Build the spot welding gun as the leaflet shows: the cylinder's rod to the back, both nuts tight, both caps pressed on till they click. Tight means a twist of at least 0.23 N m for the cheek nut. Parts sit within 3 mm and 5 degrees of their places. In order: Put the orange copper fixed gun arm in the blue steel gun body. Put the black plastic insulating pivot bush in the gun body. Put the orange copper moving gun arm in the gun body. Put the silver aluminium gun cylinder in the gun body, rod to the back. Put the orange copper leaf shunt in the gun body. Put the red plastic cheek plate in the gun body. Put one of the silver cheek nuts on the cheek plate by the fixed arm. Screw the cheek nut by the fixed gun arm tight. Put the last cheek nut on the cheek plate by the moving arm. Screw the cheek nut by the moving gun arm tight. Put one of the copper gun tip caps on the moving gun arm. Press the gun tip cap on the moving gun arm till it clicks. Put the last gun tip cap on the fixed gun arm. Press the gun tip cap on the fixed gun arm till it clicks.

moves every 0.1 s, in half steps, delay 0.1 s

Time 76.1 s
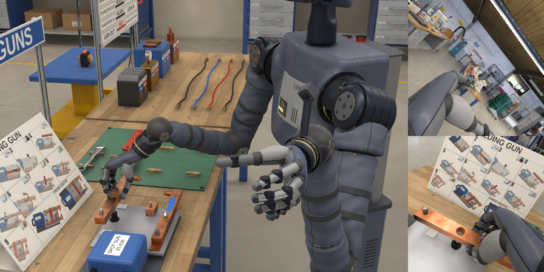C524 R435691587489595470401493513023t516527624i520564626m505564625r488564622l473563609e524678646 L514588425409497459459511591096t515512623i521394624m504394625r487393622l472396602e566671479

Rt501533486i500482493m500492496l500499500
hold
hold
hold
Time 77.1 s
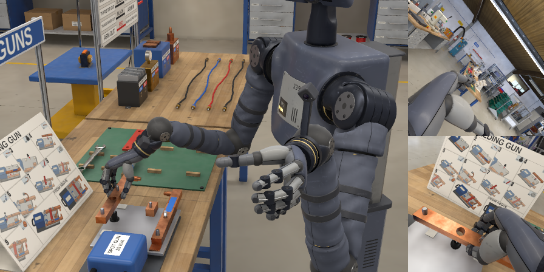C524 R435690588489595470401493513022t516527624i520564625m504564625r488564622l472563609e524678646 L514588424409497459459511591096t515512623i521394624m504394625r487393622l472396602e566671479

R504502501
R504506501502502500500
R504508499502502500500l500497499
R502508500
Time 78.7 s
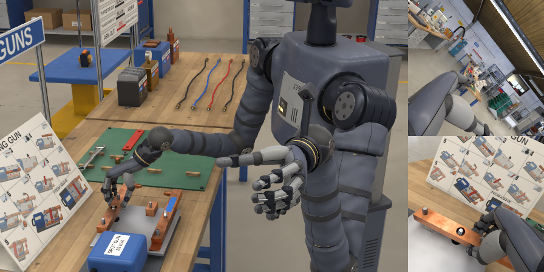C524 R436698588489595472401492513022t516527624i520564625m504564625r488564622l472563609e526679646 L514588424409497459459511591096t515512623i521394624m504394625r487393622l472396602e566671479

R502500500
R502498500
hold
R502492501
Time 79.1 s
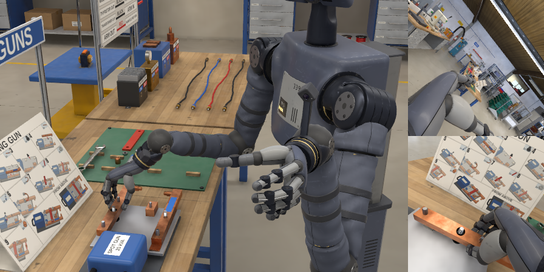C524 R435700588489595472401492513022t516527624i520564625m504564625r488564622l472563609e527679646 L514588424409497459459511591096t515512623i521394624m504394625r487393622l472396602e566671479

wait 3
R502492501
R504494501
R504498501
R502500501498502500500
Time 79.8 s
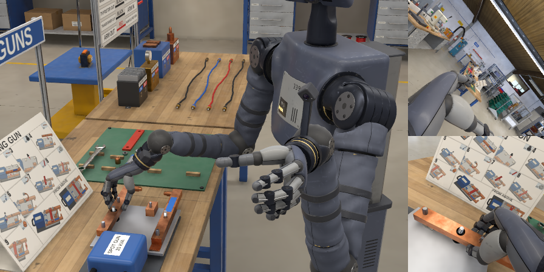C524 R436700588489595472401492513022t516527624i520564625m504564625r488564622l472563609e527679646 L514588424409497459459511591096t515512623i521394624m504394625r487393622l472396602e566671479

R502498501t500533486m500492497l501498500
R502496500
hold
hold
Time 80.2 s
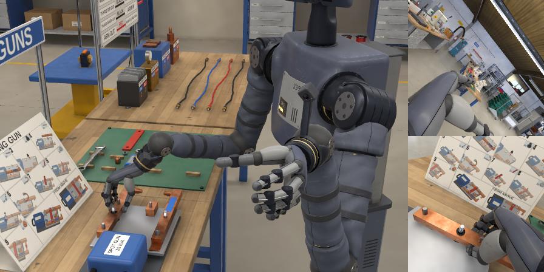C524 R435702588489595471401492514022t515527624i520564625m504564625r488564622l472563609e528679646 L514588424409497459459511591096t515512623i521394624m504394625r487393622l472396602e566671479

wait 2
R502500501t500518495i500491497m500496499r500499500l501499500
Rt500499500i500499500m500499500r500499500l500500501
Rt500499500i500502500m500502500r500502500l500502500
Rt500498500i500503500m500503500r500503500l500502500
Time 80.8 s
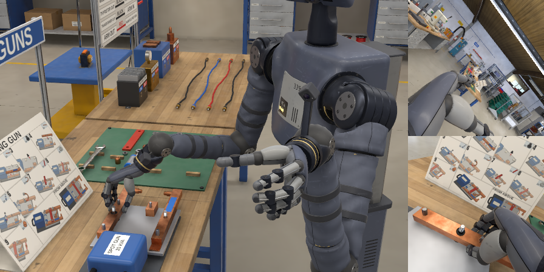C524 R435702588488595471401492514024t515526625i520565626m504564626r488564622l473564610e528679646 L514588424409497459459511591096t515512623i521394624m504394625r487393622l472396602e566671479

Rt500497500i500504500m500504500r500504500l500505499
Rt500493500i500507500m500507500r500508500l500511500
R502502500t500494500m500507500r500508500
Rt500497500l500507500
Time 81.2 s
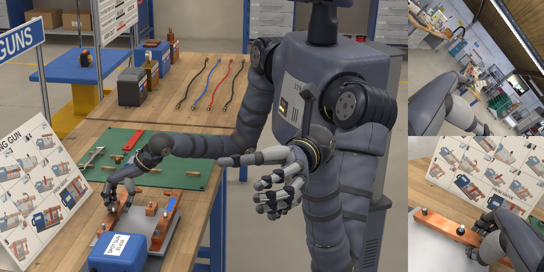C524 R436702588488595471401492514033t515522625i521569626m504569626r488569622l473569609e528679646 L514588424409496459459511591096t515512623i521394624m504394625r487393622l472396602e566671479

Rr500502500
Rt500501500
R500496502
R501490504
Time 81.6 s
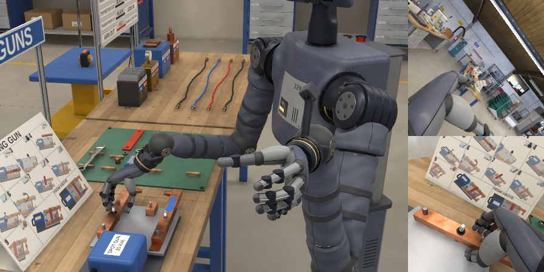C524 R436702588489595471401492514040t515519625i521573626m504574626r488574622l473576609e528679646 L514588424409496459459511591096t515512623i521394624m504394625r487393622l472396602e566671479

R501478504
R503466505
R504456507
R501448506
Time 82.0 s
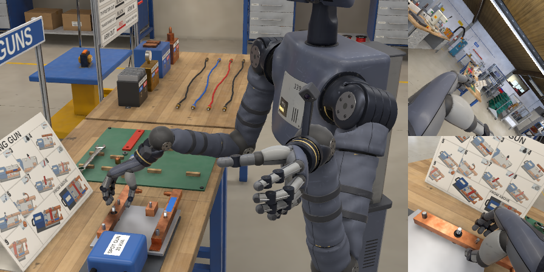C524 R436695589489595471401492514040t515519625i521573626m504574626r488574622l473576609e527678647 L514588424409496459459511591096t515512623i521394624m504394625r487393622l472396602e566671479

R500450502
R500462500
R500476500
R500488500
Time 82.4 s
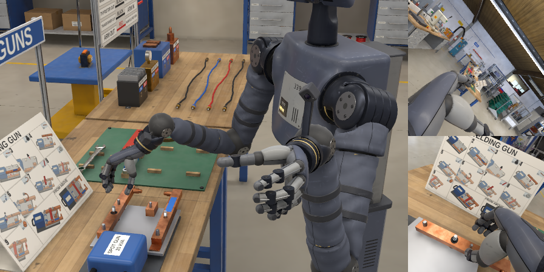C524 R436687589488595471401492514040t515519625i521573626m504574626r488574622l473576609e524678646 L514588424409496459459511591096t515512623i521394624m504394625r487393622l472396602e566671479

hold
hold
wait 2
R498502500
hold
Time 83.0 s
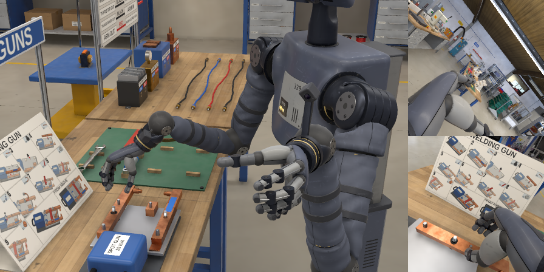C524 R436687589489595471401492514040t515519625i521573626m504574626r488574622l473576609e523678646 L514588424409496459459511591096t515512623i521394624m504394625r487393622l472396602e566671479

hold
R500500500
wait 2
Rt500499500i501502500
Rt500493501i501510502m501505501r500495498l500499500
Rt500482501i502519501m501516501r500480487l502485496
Rt500475500i502527499m502526501r502468467l506467481
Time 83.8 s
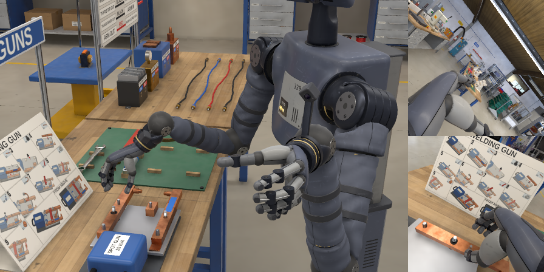C524 R436687589489595471401492514054t515513626i522583627m504580626r488567618l473573609e523678646 L514588424409496459459511591096t515512623i521394624m504394625r487393622l472396602e566671479

Rt500476498m502526499r503472453l506466463
Rt500484497i501512497m502518498r502487460l502479456
Ri501505498r501498477l501494472
Rl501500489
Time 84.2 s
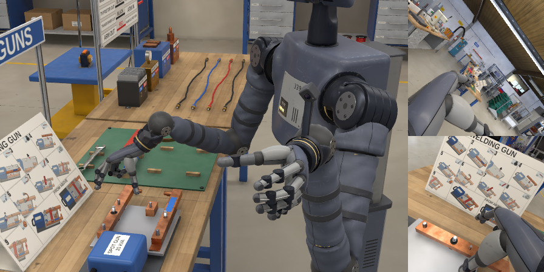C524 R436687589489595471401492514096t515490624i523602625m506605626r490540571l478538568e523678646 L514588424409496459459511591096t515512623i521394624m504394625r487393622l472396602e566671479

Rr500500497l501501495
R499500506500496500500t500512501i500494500m500491500
R500500516502492501500t500516501i500491499m500487500
R502500534503486505500t500515501i500491500m500487500
